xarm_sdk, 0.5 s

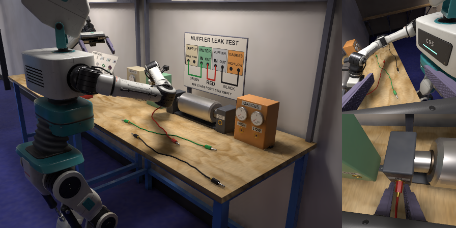R 601 -90 63, 49 12 -86, -7 -98 -17, 23. L 332 128 352, -24 -86 -45, -96 28 -3, 128. Base. Camera -543 -1283 585, 66 67 -33, 71 -70 0
right.set_servo_cartesian([601.1, -90.5, 63.0, -168.7, -28.5, -9.3])
right.set_gripper_position(156)
left.set_servo_cartesian([332.3, 128.3, 352.2, -176.5, -63.0, -109.4])
left.set_gripper_position(850)
base.move(0.0, 0.0, 0.0)

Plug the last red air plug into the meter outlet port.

right.set_servo_cartesian([589.8, -92.0, 74.4, -168.7, -28.5, -9.3])
right.set_gripper_position(236)
left.set_servo_cartesian([332.2, 128.4, 352.2, -176.5, -63.0, -109.4])
